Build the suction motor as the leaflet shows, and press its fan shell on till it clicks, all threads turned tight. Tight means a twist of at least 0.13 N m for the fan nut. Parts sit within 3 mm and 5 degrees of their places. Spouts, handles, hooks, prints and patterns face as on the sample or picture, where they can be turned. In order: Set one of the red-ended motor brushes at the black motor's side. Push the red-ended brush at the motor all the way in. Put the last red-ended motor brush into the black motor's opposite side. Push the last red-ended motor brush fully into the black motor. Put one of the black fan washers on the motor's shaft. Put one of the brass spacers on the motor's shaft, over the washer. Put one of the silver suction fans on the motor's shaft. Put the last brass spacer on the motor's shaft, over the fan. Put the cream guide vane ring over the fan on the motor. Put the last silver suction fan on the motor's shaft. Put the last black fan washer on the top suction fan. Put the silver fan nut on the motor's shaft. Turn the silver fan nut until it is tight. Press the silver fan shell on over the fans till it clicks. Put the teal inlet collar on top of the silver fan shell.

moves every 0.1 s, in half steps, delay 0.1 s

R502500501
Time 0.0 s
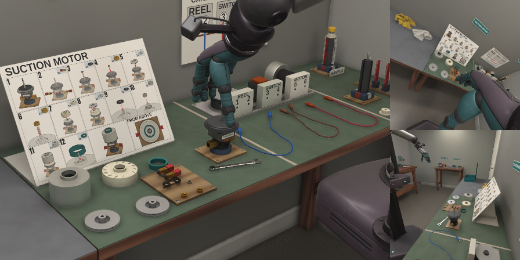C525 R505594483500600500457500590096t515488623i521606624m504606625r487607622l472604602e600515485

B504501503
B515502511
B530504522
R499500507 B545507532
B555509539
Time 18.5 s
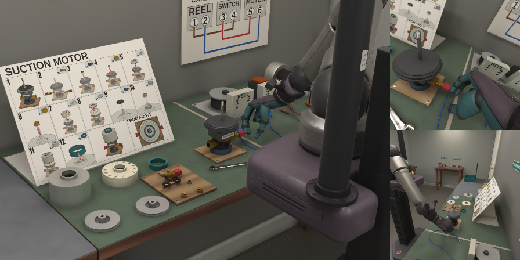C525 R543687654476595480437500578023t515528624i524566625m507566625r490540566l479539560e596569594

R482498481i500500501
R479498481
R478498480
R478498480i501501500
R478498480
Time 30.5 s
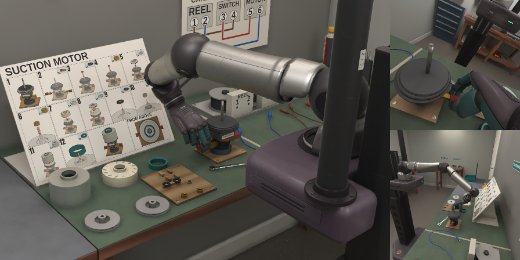C525 R504686629524596512556496417010t514533624i523557625m506559625r490543556l478542551e497600570

hold
hold
R508500503
hold
R503498500
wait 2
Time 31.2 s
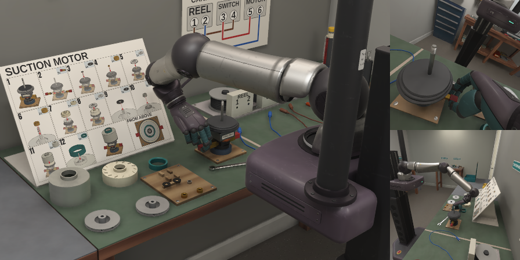C525 R505686630524596512556496417010t514533624i523557625m506559625r490543556l478542551e497600570

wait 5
Rt503515495m499493497
Rt501507498i499496499m500497499
Rt500499500i500501500m500501500
Rt500498500i500502500m500502500
Rt500496500i500504500m500504500
Rt500495500i500508500m500506500r500499502l500499502
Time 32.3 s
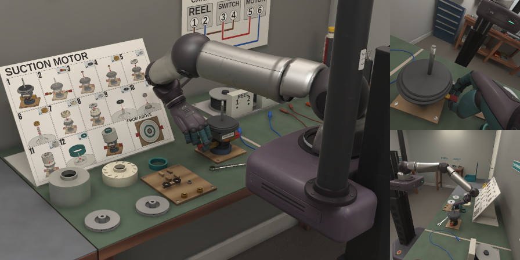C525 R505686630524596512556496417013t514532624i524559626m506560625r490543556l478542551e497600570

Rt501496500i500506500m500504500r500499504l500499503
Rt501499500r500497505l501497504
Rr500499506l501499505
hold
Rr500500504l500500503
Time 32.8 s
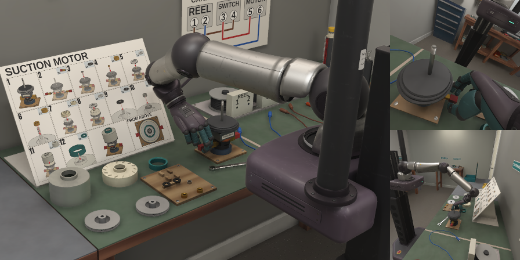C525 R505686630524596512556496417023t515527624i523566626m506565625r490540560l478539554e497600570

Rr500500502
Rr500500502l500500502
R495500493500498500500
R482500484503496500500l501500501
R469500478506492499500
R459500478508490499500
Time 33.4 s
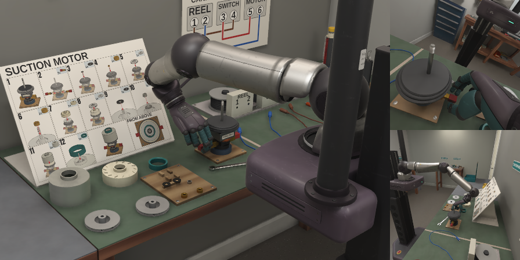C525 R504686629524596512557496418023t515528624i524566626m506565625r490540566l478539559e497600569

R460500489508490499500
R465502506507490498500
R478504516
R489502514503496500500
hold
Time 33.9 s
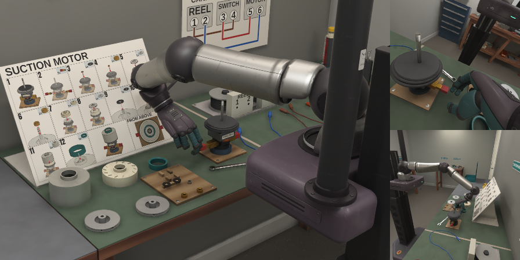C525 R496687628524595518562499422023t515528624i523566626m506565625r490540566l479539559e494601565

hold
hold
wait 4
R504500501
hold
hold
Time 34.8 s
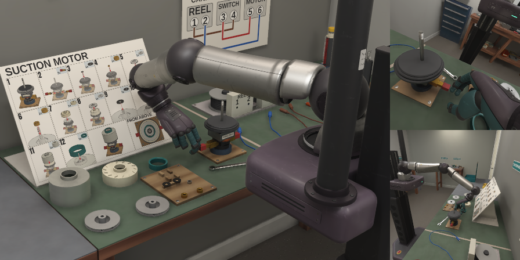C525 R496687629524595519562500422023t515528624i523566626m506565625r490540566l479539559e495602566

R503498500
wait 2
R509498505
R514498508
R520498513
R523498516
R526498518i501501500
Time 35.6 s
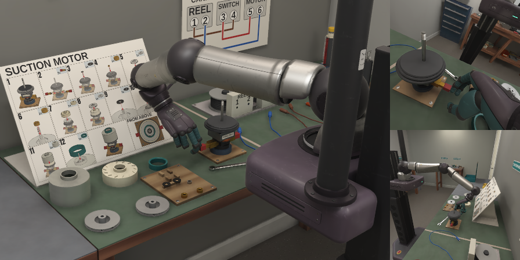C525 R496687630524595519562500422022t515528624i523565625m506565625r490540566l479539559e495602567

R526498518
Ri502501500
R515498510i502501500
hold
hold
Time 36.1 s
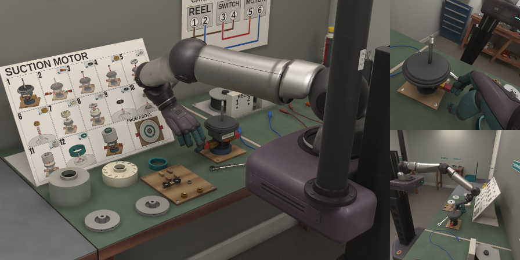C525 R499687632524595519562500422022t515528624i523565625m506565625r490540566l479539559e496602568

R502498497i503502501
R495494491
R490480487
R488464486
R491456488
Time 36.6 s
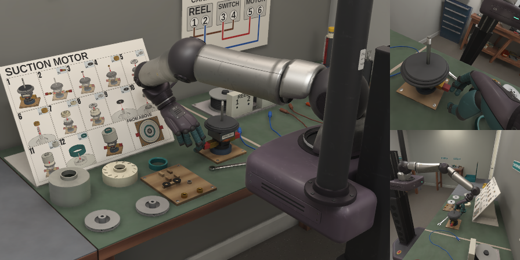C525 R499686632524595519562500422023t515528624i525566626m506565625r490540566l479539559e496602567

R496458492i499499500
R500470497
Ri498499499
hold
hold
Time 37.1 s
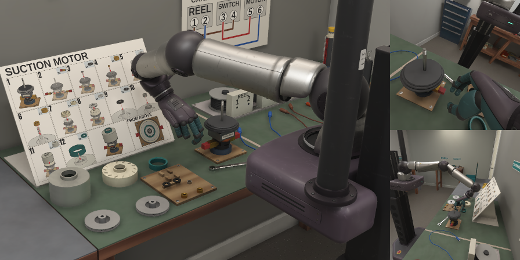C525 R497679630524595519562500422023t515528624i524566625m506565625r490540566l479539559e494597565

hold
Ri500500501
Rt500496501i500506502m500497498
Rt500484503i498519503m499485486
Rt500470501i495531500m499477467
Rt500466498i495532497m500483457
Rt500475497i494521496
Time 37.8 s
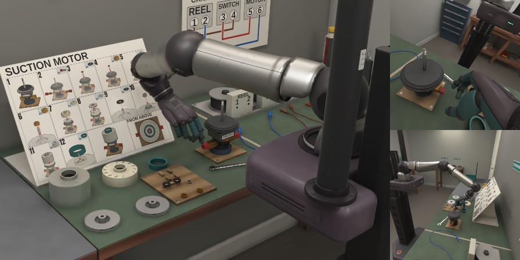C525 R497679630524595519562500422039t515513627i522585628m505549609r490540566l479539559e494597565

Ri496509497m501499485
Rm501500495
Rm500501496
hold
hold
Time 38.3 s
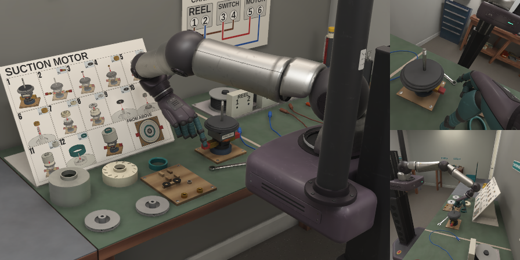C525 R497679630524595519562500422071t515488623i516605624m506543576r490540566l479539559e494597565

Rt501499500
hold
hold
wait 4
R504496498
R501480493499502502500
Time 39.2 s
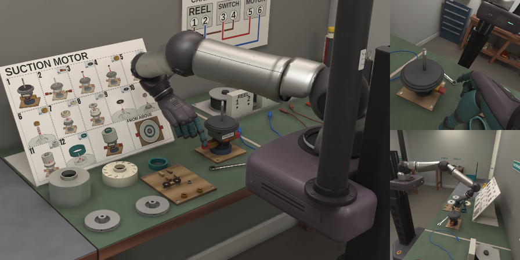C525 R497679630524595519562500422072t516487623i515605624m506544575r490540566l479539559e494597565

R496466479498502503500t499506502i499490502
R482472448494506508500t499512502i499482498
R471490411490510513500i500484496
R459508384489514517500t500511499i500488488
R454518370487516520500t500509495i501489485
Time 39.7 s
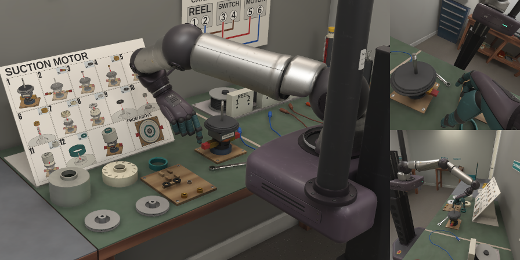C525 R495676626522596517561500421056t515496625i515590624m506544575r490540566l479539559e492592560

R452520363487516520500t500509490i501489488
R452522363486516522500t501512483i502490494e486452443
R457530370486516522500t501511486i501495499
R462538384486518522500t501511491i501495500
R474548419488514519500t499502500i500499500
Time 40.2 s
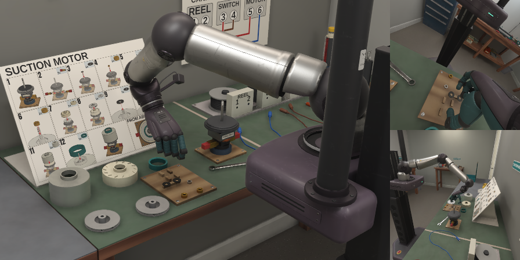C525 R484680597509599506552501414028t516515609i517572608m506544575r490540566l479539559e488582547

R487552455492512514500t500503499i501494498m500500498r500500499l500500499
R496540482t500503499i500499500m500500499r500499500l500500501
Rt501504498l500500501
Rt501504500m500500501r500500501
R503500500499500502500t500502499i500498499m501500500r500501499l500500499
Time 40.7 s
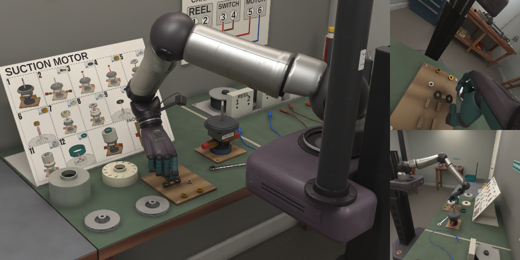C525 R480689587501600501545500411019t516522606i517569607m506544573r490540566l479539560e487582545

Rt500501500i500501500m500500501r500501500
Ri500501500
Rl501500500
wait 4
R503510500
R503520500
